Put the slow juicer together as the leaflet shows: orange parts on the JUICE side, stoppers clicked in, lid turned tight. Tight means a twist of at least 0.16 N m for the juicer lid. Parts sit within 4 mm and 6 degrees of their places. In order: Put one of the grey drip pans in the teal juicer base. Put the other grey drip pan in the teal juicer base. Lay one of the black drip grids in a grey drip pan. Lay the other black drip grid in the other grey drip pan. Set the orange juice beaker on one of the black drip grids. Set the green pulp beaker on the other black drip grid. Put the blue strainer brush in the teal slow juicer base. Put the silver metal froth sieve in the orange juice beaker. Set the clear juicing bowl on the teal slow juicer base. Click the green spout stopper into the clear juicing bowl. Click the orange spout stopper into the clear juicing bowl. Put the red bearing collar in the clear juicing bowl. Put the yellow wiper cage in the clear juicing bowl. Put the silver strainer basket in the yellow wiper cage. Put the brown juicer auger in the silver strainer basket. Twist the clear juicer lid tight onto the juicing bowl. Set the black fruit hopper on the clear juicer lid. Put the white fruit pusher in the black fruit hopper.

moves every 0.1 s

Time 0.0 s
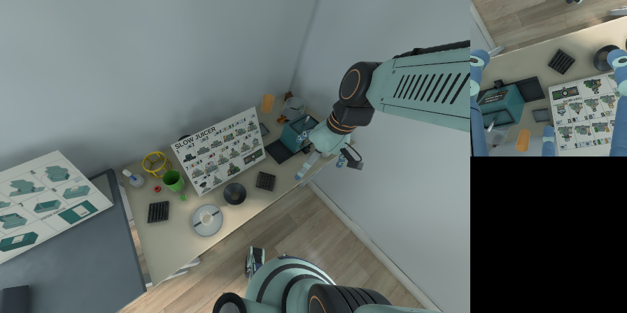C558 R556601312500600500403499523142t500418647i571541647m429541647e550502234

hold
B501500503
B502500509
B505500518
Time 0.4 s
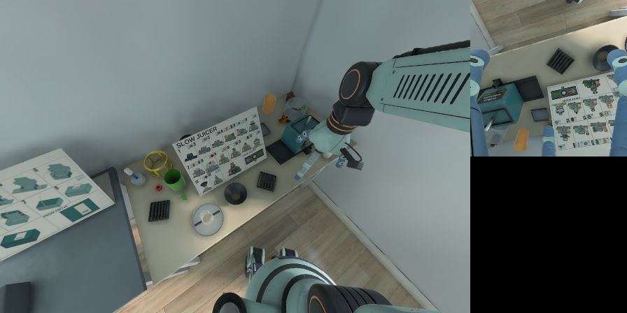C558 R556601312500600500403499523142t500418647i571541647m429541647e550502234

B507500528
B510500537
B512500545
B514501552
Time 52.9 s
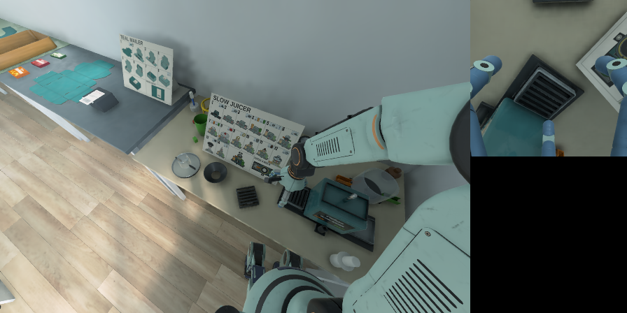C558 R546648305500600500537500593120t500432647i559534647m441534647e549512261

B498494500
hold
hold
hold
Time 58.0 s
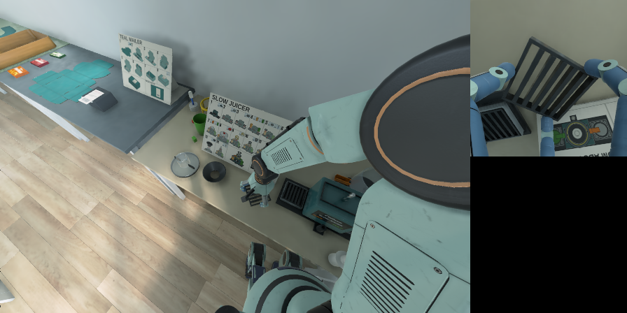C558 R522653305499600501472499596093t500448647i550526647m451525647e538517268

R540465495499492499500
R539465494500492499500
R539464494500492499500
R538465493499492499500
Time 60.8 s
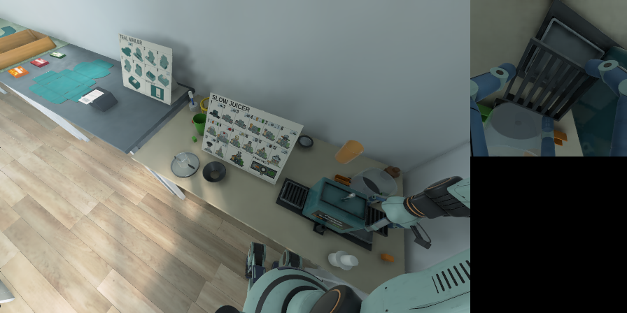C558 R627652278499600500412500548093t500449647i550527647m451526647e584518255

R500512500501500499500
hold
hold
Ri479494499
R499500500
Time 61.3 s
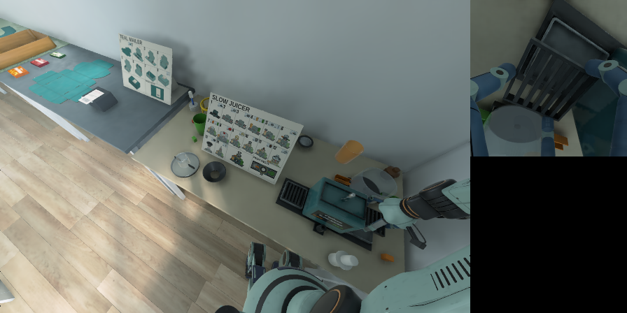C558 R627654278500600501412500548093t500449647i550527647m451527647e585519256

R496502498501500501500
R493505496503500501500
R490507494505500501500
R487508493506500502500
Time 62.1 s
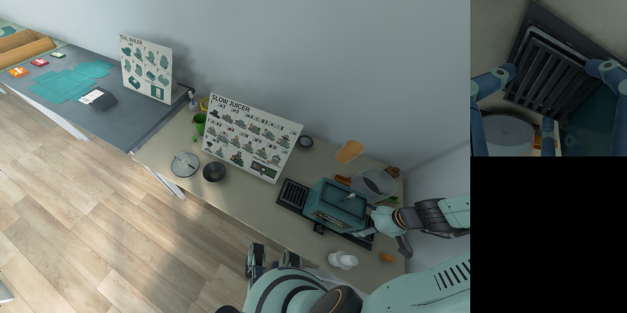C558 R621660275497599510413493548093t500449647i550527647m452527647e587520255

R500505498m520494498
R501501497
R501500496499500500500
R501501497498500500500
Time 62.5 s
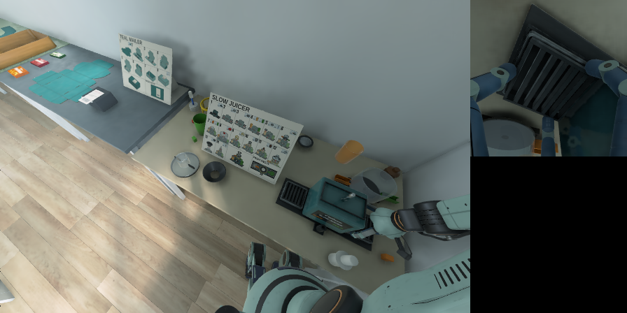C558 R621661274497600509413493548093t500449647i550527647m451527647e588521256

R500502499496500499500
R500503500494500498500
R499503502494500498500
R499503503496500499500
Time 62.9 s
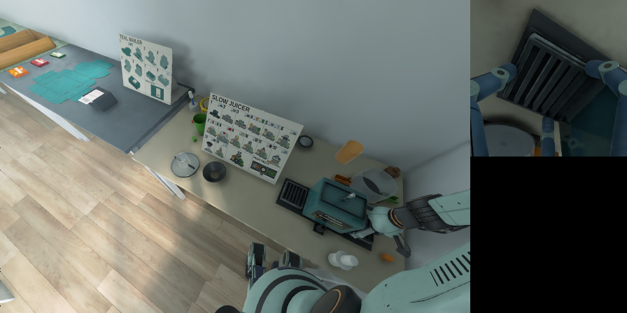C558 R621662273499600502412498548093t500449647i549528647m451527647e588522258

R499502502498500499500m522494498
R499501502i479494498
Rm520494498
Ri480494498
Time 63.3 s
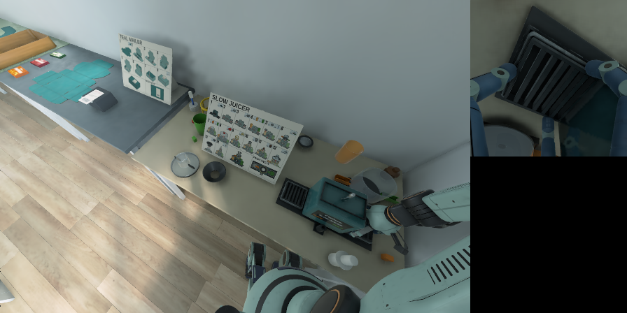C558 R621663274500600500412500548093t500449647i549528647m451527647e588522259

Rm521494498
Rt500506499
Rt500504499i484495499m515495499
Rt500501500i495498500m505498500
Rt500499500i501501500m499501500
Rt500497500i503502500m497502500
Rt500495500i504503500m496503500
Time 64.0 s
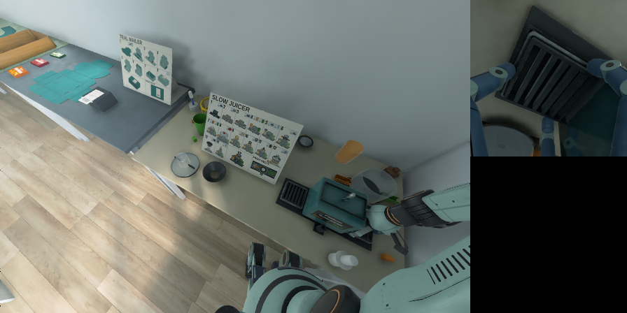C558 R621663274500600500412500548098t500447647i552529647m448528647e588522259

Rt500489500i506504500m494505500
Rt500492500i503502500m497503500
Ri499500500m500501500
R500499500
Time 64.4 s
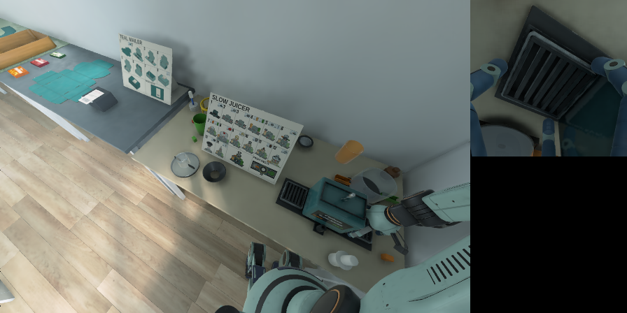C558 R621663274500600500412500548109t500438647i555531647m445532647e588522259

R500493500
R500486500
R500483500
R501483500
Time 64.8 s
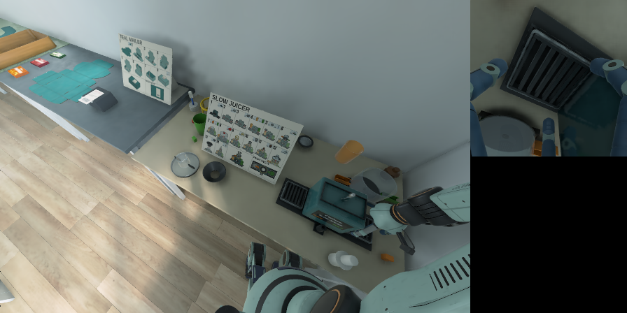C558 R621657274500600500412500548108t500438647i554531647m446531647e584519257

R500490500
R500497500
hold
hold
R500492500t500505500i496498500m504497500
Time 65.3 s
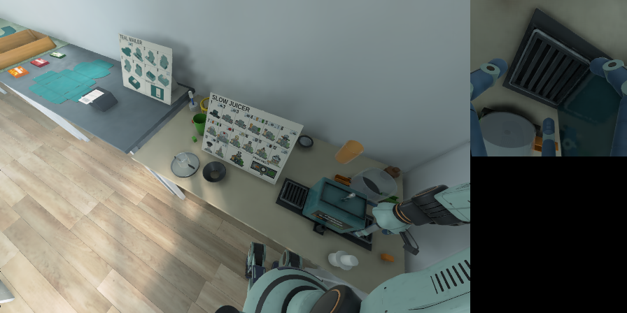C558 R621655274500600500412500548108t500438647i554531647m446531647e583517255

R500483500
R500474500t500502500i499500500m501500500
R500468500t500503500i496498500m504498500
R501464500t500501500i499499500m502499500
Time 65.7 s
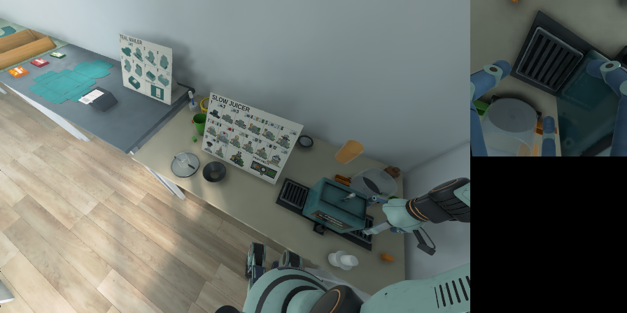C558 R621642274500600500412500548099t500443647i550529647m450529647e576512250

R501463502i494497500m506497500
R502463508499498500500t500498500i499500500m501500500
R504463517499496500500t500499500i501501500m499500500
R507472532500494501500m498501500
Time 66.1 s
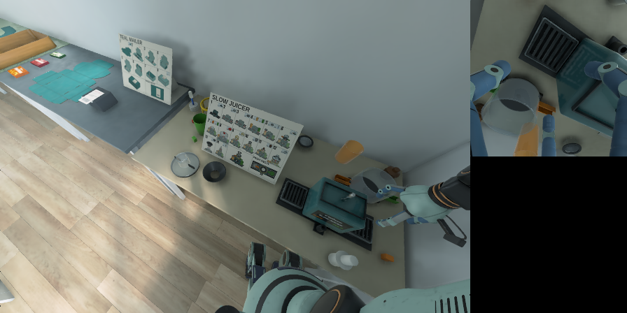C558 R622626280501600500411501545097t500442647i548528647m452528647e567508244

R509484544500492501500t500501500
R511494550500490500500
R511500552500489500500
R510504552501489500500
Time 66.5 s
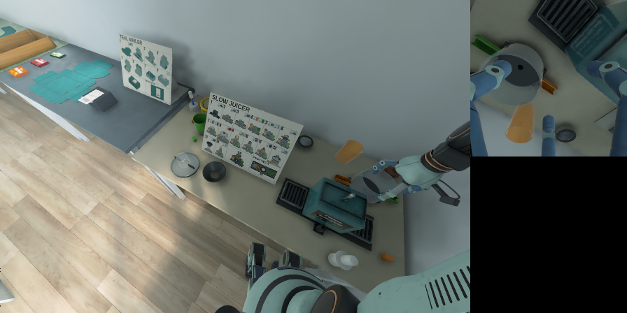C558 R626624301500600499405500530098t500443647i549529647m451528647e572512253

R510508552501490500500
R510511551501490500500
R510512550501490500500
R510512551501490500500
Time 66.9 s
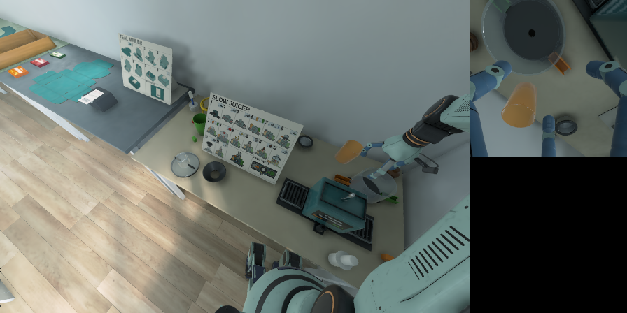C558 R631628324500600499401500515098t500443647i549529647m451528647e580522266

R510512551501490500500
R510513551501490500500
R510513550501490500500
R510512547501491500500
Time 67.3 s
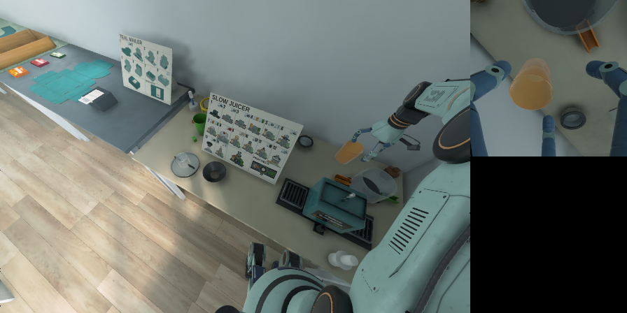C558 R635633346499600498400499500098t500443647i549529647m451528647e587538280

R509511542501492500500
R506508532501494500500
R505506520501496500500
R503503510
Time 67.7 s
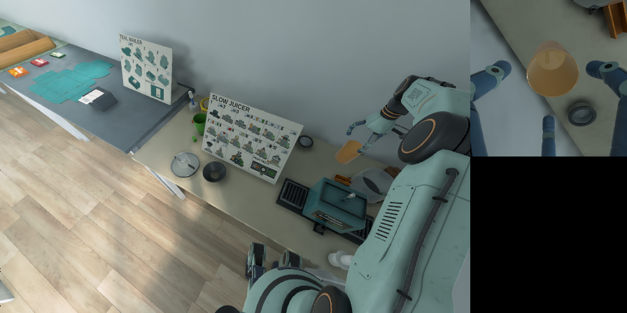C558 R638636358499600499400499492098t500443647i549529647m451528647e591554288

R501501504501499499500
hold
hold
R498506497501500500500
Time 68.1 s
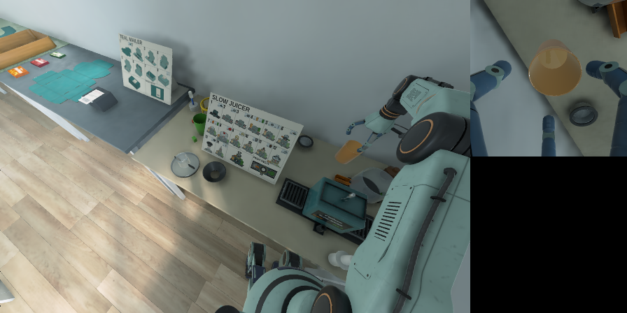C558 R638636358500600500400500492098t500443647i549529647m451528647e591554289

R496512494
R496515494
R497517496
R499518498
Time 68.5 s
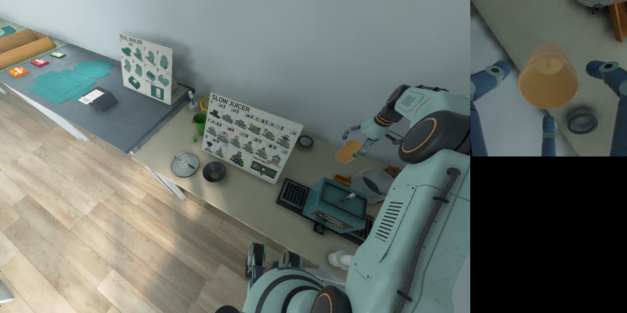C558 R636643356500600500400500492098t500443647i549529647m451528647e590553288

R500515500501500500500
R500509500
hold
hold
hold
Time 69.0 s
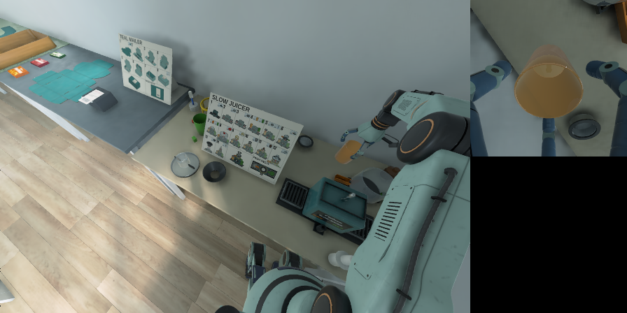C558 R636646356500600501400500492098t500443647i549529647m451528647e591554289

Rt500512500i490494500m510494500
hold
Rt500510500i490494500m510494500
Rt500510500i490494500m510494500
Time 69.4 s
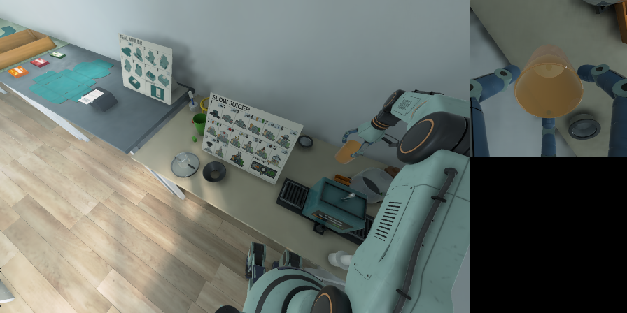C558 R636646356500600501400500492076t500454647i540523647m460523647e591554289

Rt500503499i496497499m504497499
Rt500507498i491495498m509495498
Rt500511498i486492497m514492497
Rt500511498
R499496500
R497489499
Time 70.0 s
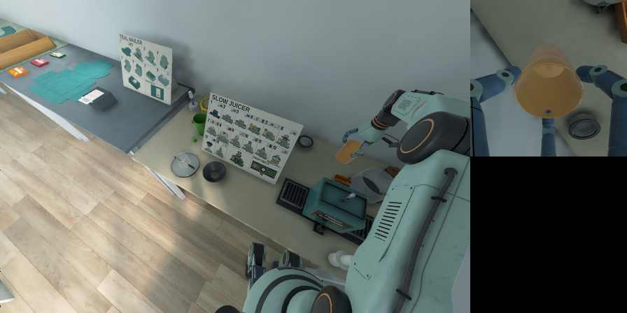C558 R636646356500600501400500492073t500456646i538523646m461522646e590554289

R487483497500498500500
R473480493500496500500
R463476490500495500500
R458474487499494500500
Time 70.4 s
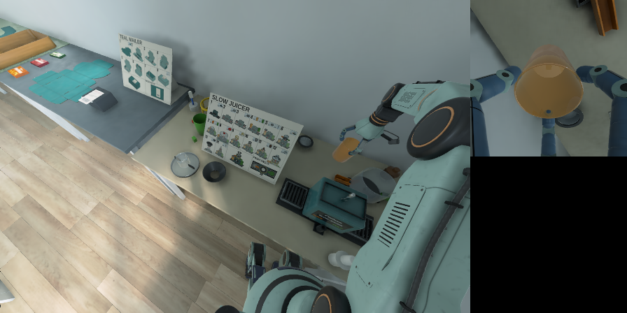C558 R626637353500600501401500487073t500456646i538523646m461522646e584542285

R456473485499493500500
R455473483500493501500
R457473481500493501500
R458472480499493500500
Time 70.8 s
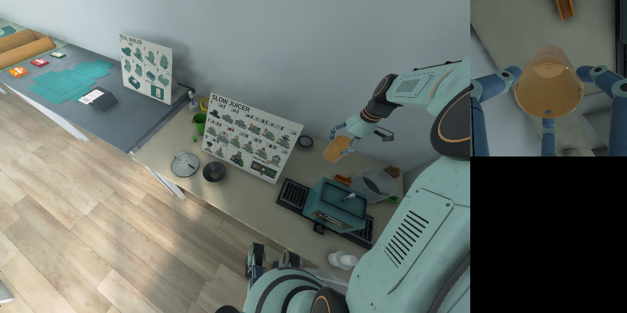C558 R607626346500600502403501477073t500456646i538523646m461522646e572526275

R458471479499493500500
R459472477499493501500
R461472475499492501500
R462471474499492501500
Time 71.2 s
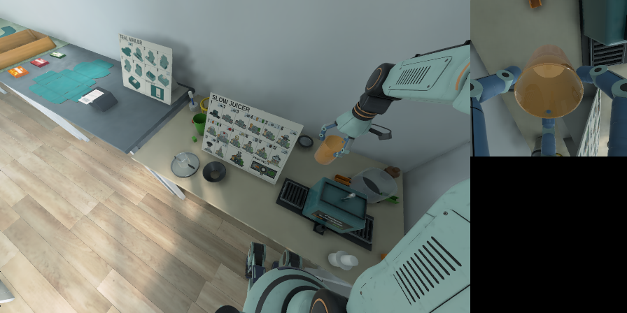C558 R588614336500600501406501466073t500456646i538523646m461522646e561514262

R462474472499493501500
R462479470499492500500
R464492468499492500500
R467512469499493501500
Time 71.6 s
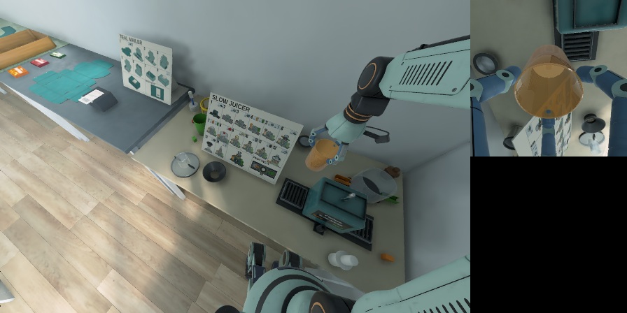C558 R572606323501600501411501455073t500456646i538523646m461522646e553506246

R472530473499493501500
R479541478500494501500
R484545482500496501500
R487543484500497500500
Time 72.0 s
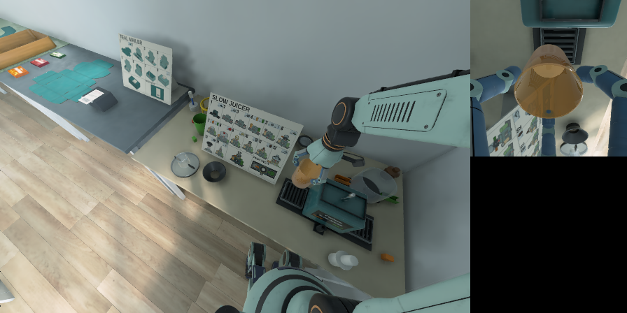C558 R562622312500600501415500447073t500456646i538523646m461522646e552506245

R490536487500497500500
R493526490
R496515495
R498506498
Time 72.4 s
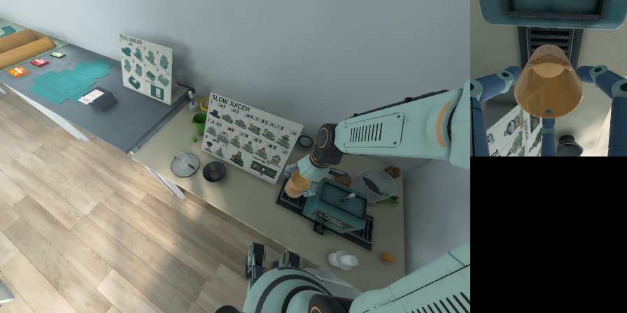C558 R558635308500600501416501445073t500456646i538523646m461522646e552508251

hold
Ri488491497
hold
R502501499500499500500
R505505498
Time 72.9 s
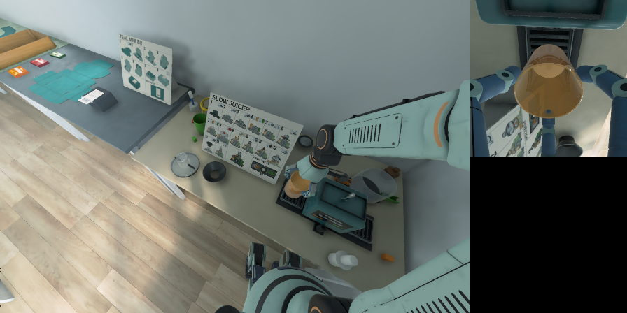C558 R559635308500600501417501445073t500456646i539522646m461522646e552508251

R507508497499500500500
R508510496
R507510496
R504509498
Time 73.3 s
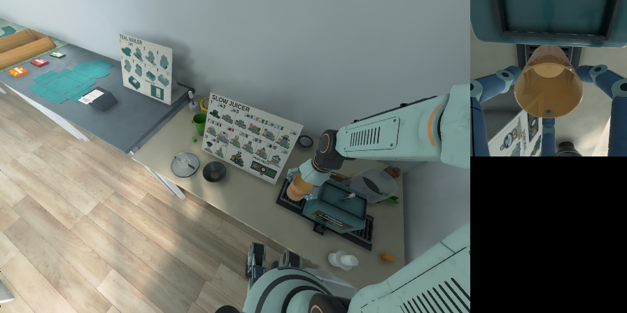C558 R562639306500600500417500445073t500456646i539522646m461522646e554509253

R501506499
hold
hold
hold
Rt500505499i493496499m507496499
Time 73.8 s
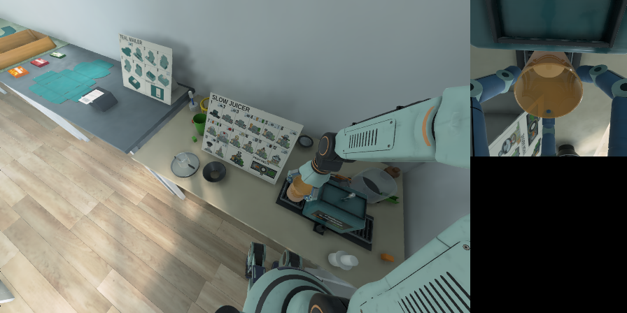C558 R562641306500600500417500445073t500455646i539522646m461522646e554509255

Rt500501500i500500501m500500501
R500500500t500498500i502501500m498501500
Rt500496500i503502500m497502500
Rt500492500i506504499m493504499
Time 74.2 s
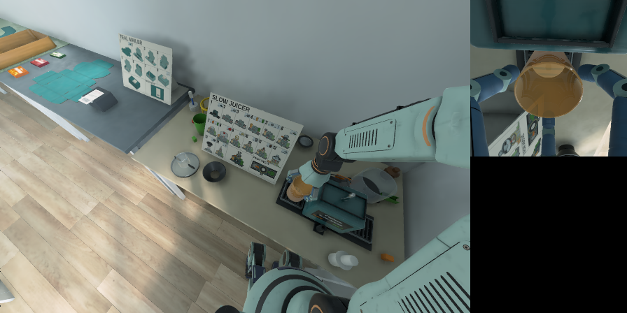C558 R562641306500600500417500445080t500452646i542524647m459524647e554509255

Ri506503500
Rt500496500i504502500m496502500
hold
R500498500
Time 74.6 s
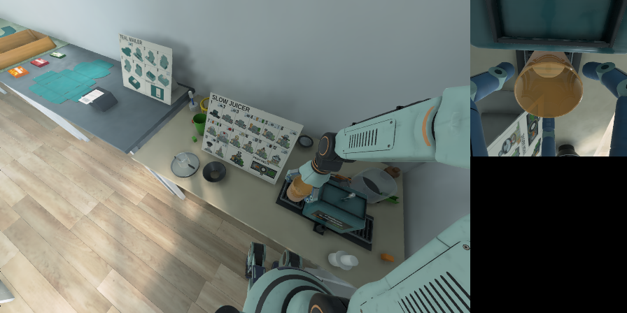C558 R562641306500600500417500445091t500447646i546526647m454527647e554509255

R500493500
R500487500
R500482500
R500481501
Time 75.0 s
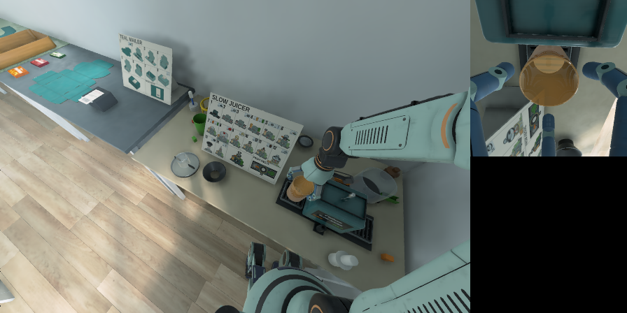C558 R562634306500600500417500445091t500447646i546526647m454527647e553508250

R500484500
R500490500
hold
hold
hold
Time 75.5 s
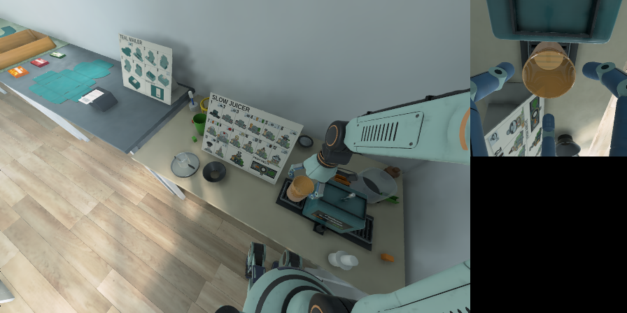C558 R562631306500600500417500445091t500447646i546526647m454527647e553506247

R494497500500504500500t500496500i503502500m497502500
R487493500500510500500
R477491501500518500500
R470492502500524500500
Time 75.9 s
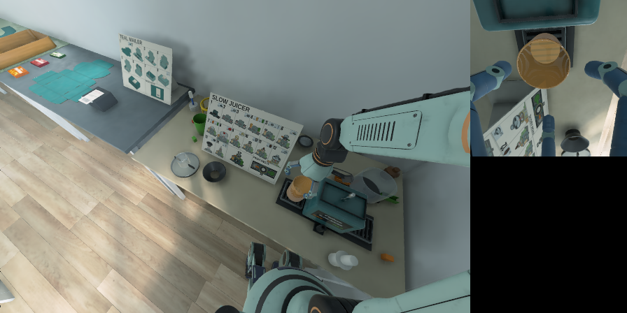C558 R556628307500600500409500458097t500443646i549528647m451528647e551506245

R473493501500522500500
R480495501500516500500
R489498500500509501500
R497500500
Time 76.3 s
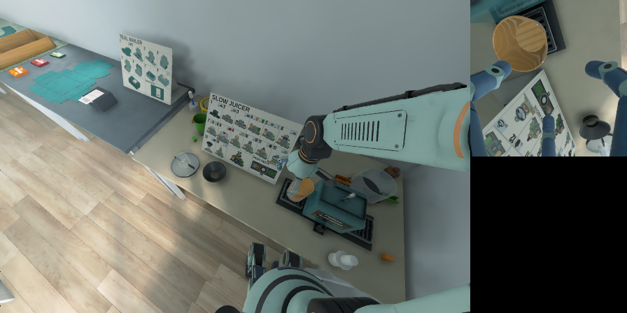C558 R547626307500600500402500482097t500443646i549528647m451528647e550505244

hold
hold
hold
B500502499
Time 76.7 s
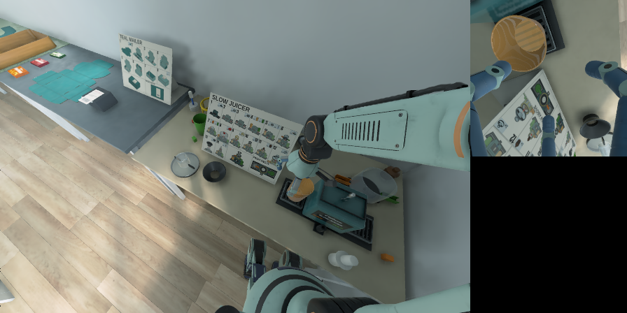C558 R547626307500600500402500482097t500443646i549528647m451528647e550505244

B500505497
B500508495
B501511493
B501514491
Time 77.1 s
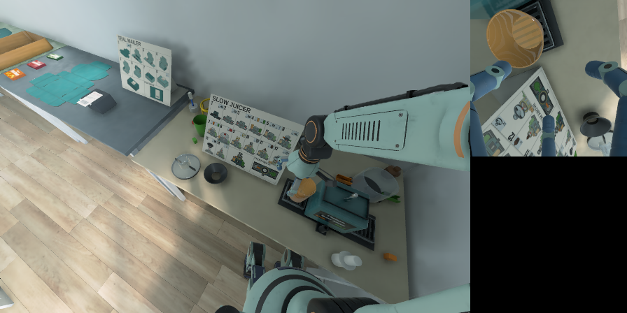C558 R547626307500600500402500482097t500443646i549528647m451528647e550505244

B501517489
B501520488
B501523486
B501525484
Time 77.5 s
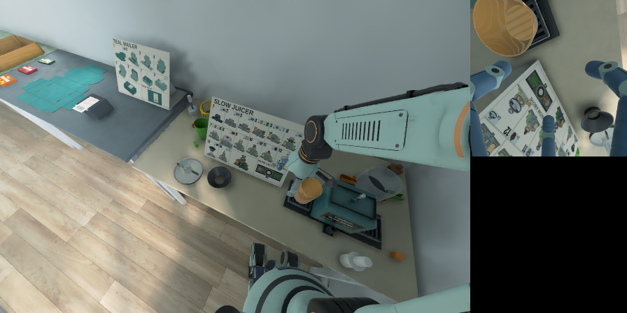C558 R547626307500600500402500482097t500443646i549528647m451528647e551505243

B501527483
B502530481
B502532480
B502533479
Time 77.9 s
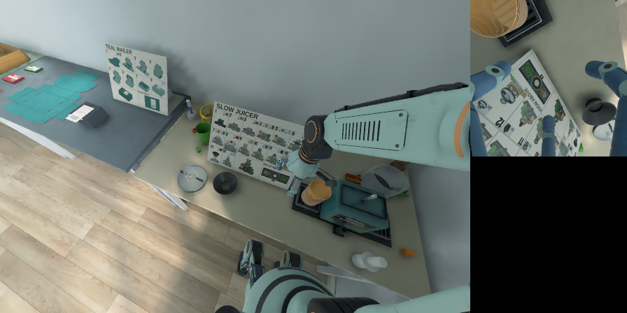C558 R547626307500600500402500482097t500443646i549528647m451528647e552505243

B502535478
B502537477
B502537477
B502538476
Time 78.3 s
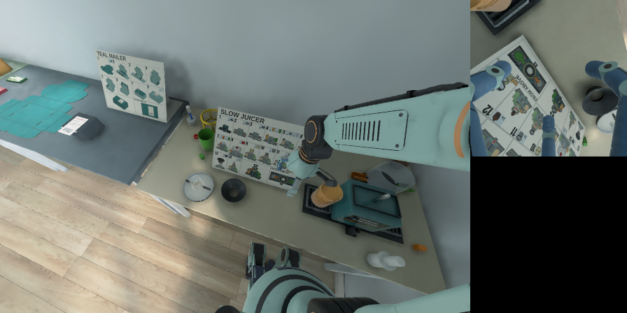C558 R547626307500600500402500482097t500443646i549528647m451528647e552505243

B502539475
B502539475
B502538476
B502538476
